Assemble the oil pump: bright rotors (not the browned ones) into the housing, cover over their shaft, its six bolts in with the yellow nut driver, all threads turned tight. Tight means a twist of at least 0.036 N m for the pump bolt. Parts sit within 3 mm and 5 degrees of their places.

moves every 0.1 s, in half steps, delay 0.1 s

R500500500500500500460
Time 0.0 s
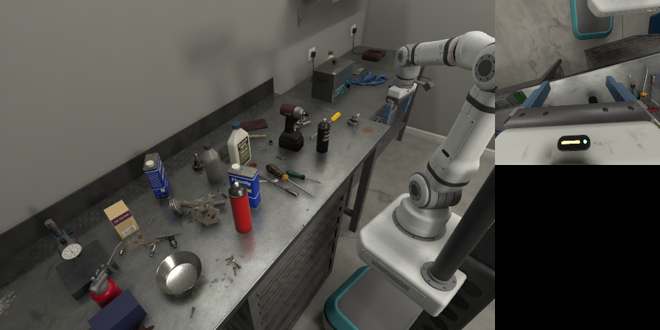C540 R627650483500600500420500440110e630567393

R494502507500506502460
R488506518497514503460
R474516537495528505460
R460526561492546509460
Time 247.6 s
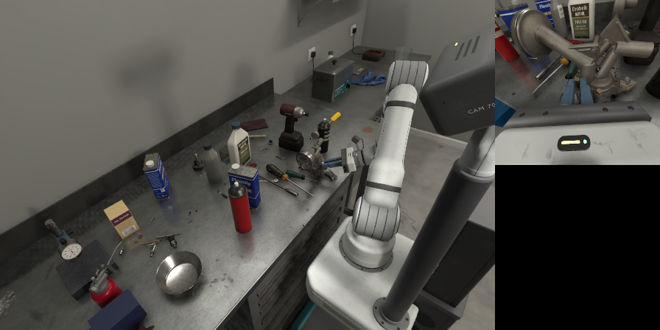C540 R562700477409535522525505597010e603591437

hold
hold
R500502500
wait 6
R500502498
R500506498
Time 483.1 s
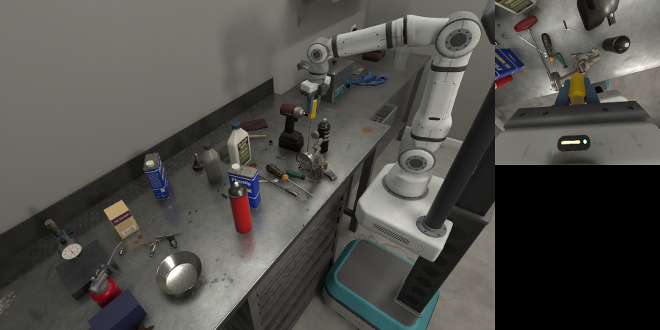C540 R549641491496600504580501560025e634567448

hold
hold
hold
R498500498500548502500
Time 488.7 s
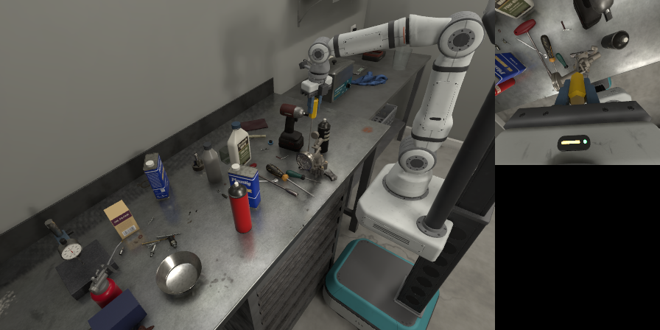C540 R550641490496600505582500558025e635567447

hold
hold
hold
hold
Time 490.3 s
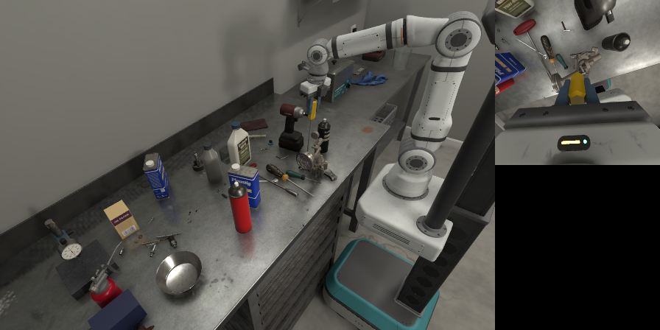C540 R549642491496600505583500556025e634567448

R502500500497550503500
R500500498497600505500
R502500500494626507500
R500500500494626507500
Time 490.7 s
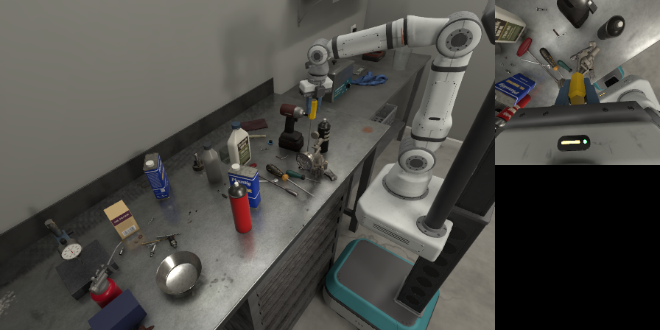C540 R549642491496600506599503516025e634567447

R500500500494628507500
R500498500494628507500
R498498500494628507500
R498498500494628507500
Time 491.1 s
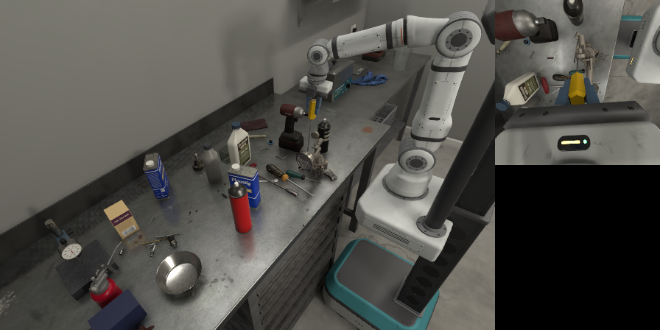C540 R549642491496600505574506433025e634567448

R498498500494628507500
R502500500494628509500
R502500502494628509500
R502498502494628509500
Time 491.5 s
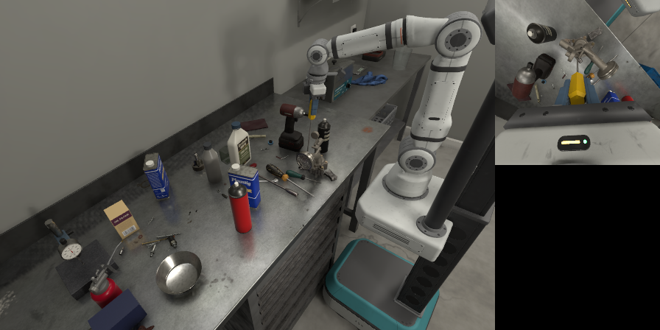C540 R549642491496600505484504401025e634567448

R498498502494628507500
R498498498496620507500
R501500496499580506500
R500498500499534504500
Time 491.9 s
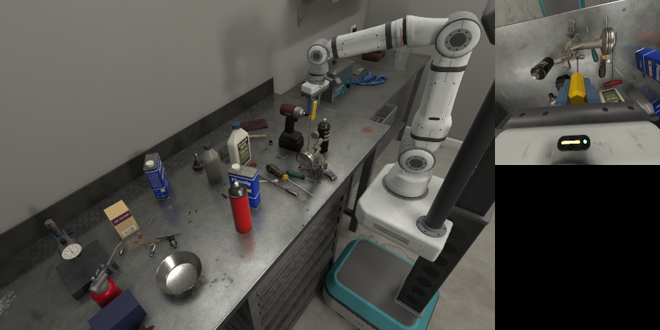C540 R549642491496600505422500438025e634567448

R499498504
hold
hold
R498500498502516502500
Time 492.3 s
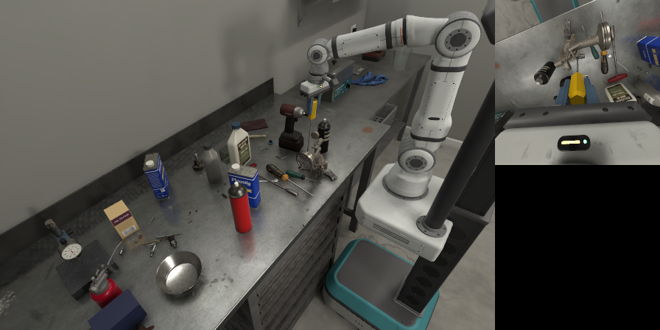C540 R549642491496600505418499443025e634567448

R497500497502532502500
R500500502499540504500
R500500502499540504500
R500500502499542504500
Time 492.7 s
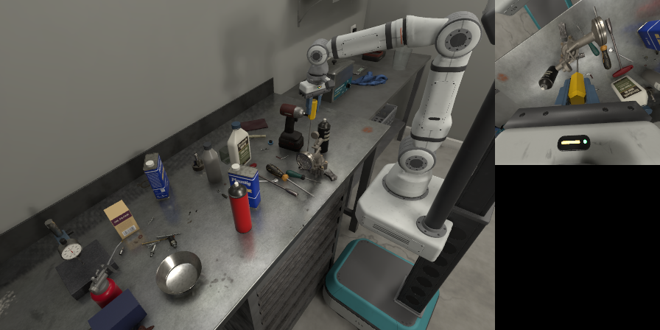C540 R549642491496600505406498465025e634567448

R502500502499538504500
R498498502500526502500
hold
hold
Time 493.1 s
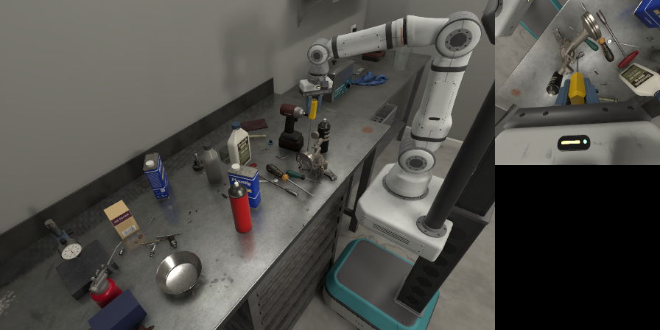C540 R549642491496600505402497482025e634567448

hold
hold
R502500500502496502500
R498498500502490500500
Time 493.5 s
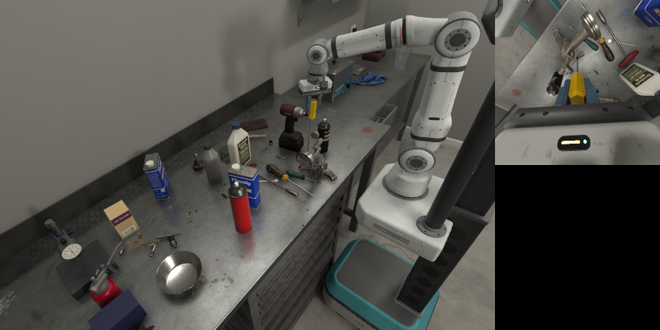C540 R549642491496600505402497482025e634567448

R500492500502486500500
R500486500502486500500
hold
R500494498502496500500
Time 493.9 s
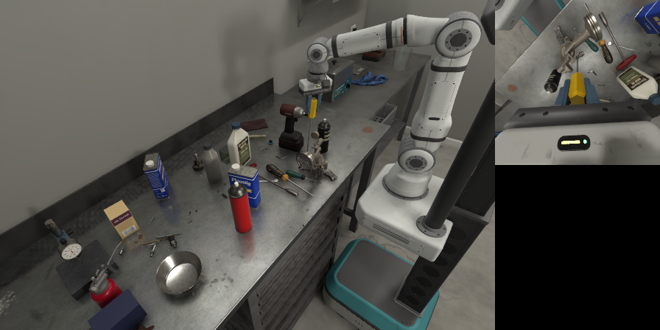C540 R549641491496600505403497474025e634567448

R500500498
R500500498
R502500502498500500500
R502498502
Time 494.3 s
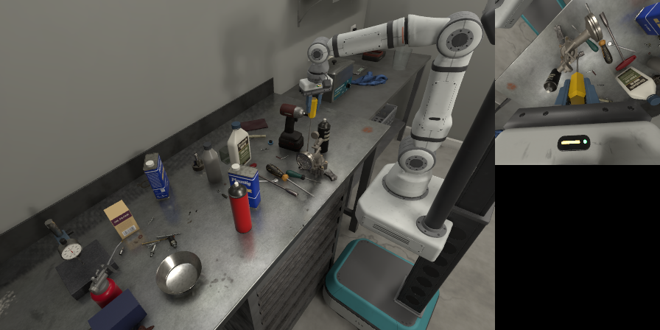C540 R549640491496600506404497473025e635567447

hold
hold
R496496501500478498500
R492494500501452496500
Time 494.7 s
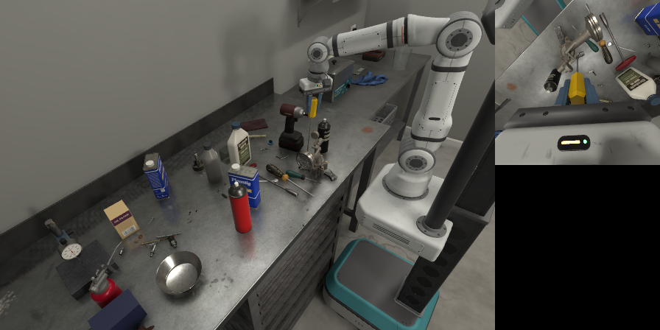C540 R549640491496600505404497472025e635567447

R489492502499422496500
R489494496499402496500
R484494488499390494500
R484496486499388494500
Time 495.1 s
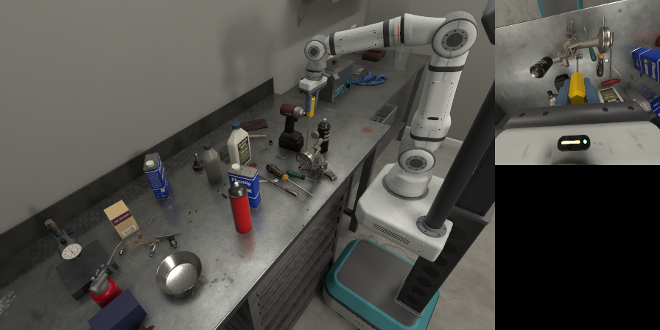C540 R546639490497600502442500419025e631567449

R484496488497388493500
R490496490497388495500
R490498488497386495500
R492498488497386497500
